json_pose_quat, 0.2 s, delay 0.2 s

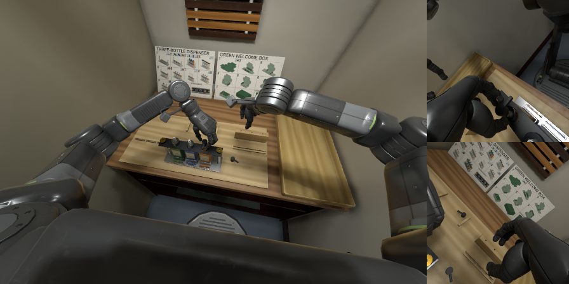R 470 -59 272, -1 0 -100, 98 20 -1, 40, tips 14 19 124, 24 74 125, 6 74 125, -10 40 66, -21 39 59. L 401 97 199, -2 1 -100, 38 93 0, 28, tips 15 -25 124, 24 -68 126, 7 -68 126, -10 -40 66, -22 -39 59. Base. Camera 65 11 690, 56 8 -82, 15 -99 0
{"right": {"position": [0.470, -0.059, 0.272], "rotation": [0.002, -0.634, -0.773, 0.002], "gripper": 0.040, "thumb": [0.014, 0.019, 0.124], "index": [0.024, 0.074, 0.125], "middle": [0.006, 0.074, 0.125], "ring": [-0.010, 0.040, 0.066], "little": [-0.021, 0.039, 0.059]}, "left": {"position": [0.401, 0.097, 0.199], "rotation": [0.008, -0.192, -0.981, -0.002], "gripper": 0.028, "thumb": [0.015, -0.025, 0.124], "index": [0.024, -0.068, 0.126], "middle": [0.007, -0.068, 0.126], "ring": [-0.010, -0.040, 0.066], "little": [-0.022, -0.039, 0.059]}, "base": [0.000, 0.000, 0.000]}

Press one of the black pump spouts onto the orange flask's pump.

{"right": {"position": [0.470, -0.059, 0.273], "index": [0.024, 0.075, 0.125], "middle": [0.006, 0.075, 0.125]}, "left": {"position": [0.400, 0.097, 0.217], "rotation": [-0.001, -0.192, -0.981, -0.001], "gripper": 0.015, "thumb": [0.015, -0.031, 0.124], "index": [0.024, -0.060, 0.126], "middle": [0.007, -0.060, 0.126], "little": [-0.021, -0.039, 0.059]}}
